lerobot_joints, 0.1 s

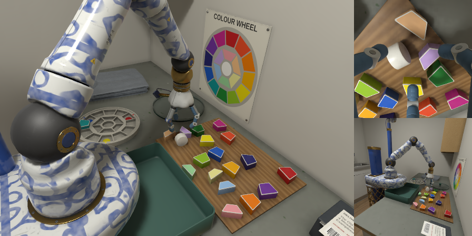R joints -31 41 -8 103 8 37 2, 485 201 88, 0 0 -100, 96 29 0, 74, tips 0 -45 146, 39 23 146, -39 22 147. Torso joints 584. Base. Camera 71 -413 614, 45 69 -56, 85 -53 3
{"j1.pos": -31.2, "j2.pos": 40.7, "j3.pos": -7.7, "j4.pos": 102.8, "j5.pos": 8.3, "j6.pos": 36.8, "j7.pos": 1.7, "grip.pos": 52, "thumb_x.pos": 0.0, "thumb_y.pos": -44.6, "thumb_z.pos": 146.2, "index_x.pos": 38.9, "index_y.pos": 22.5, "index_z.pos": 146.3, "middle_x.pos": -38.9, "middle_y.pos": 22.3, "middle_z.pos": 146.5, "t1.pos": 583.8, "forward.pos": 0.0, "left.pos": 0.0, "turn_left.pos": 0.0}

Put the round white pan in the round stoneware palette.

{"j1.pos": -29.7, "j2.pos": 40.6, "j3.pos": -7.6, "j4.pos": 105.5, "j5.pos": 8.7, "j6.pos": 34.3, "j7.pos": 0.8, "grip.pos": 38, "thumb_x.pos": 0.0, "thumb_y.pos": -33.6, "thumb_z.pos": 135.2, "index_x.pos": 27.9, "index_y.pos": 16.5, "index_z.pos": 133.3, "middle_x.pos": -28.9, "middle_y.pos": 16.3, "middle_z.pos": 133.5, "t1.pos": 583.8, "forward.pos": 0.0, "left.pos": 0.2, "turn_left.pos": 0.0}
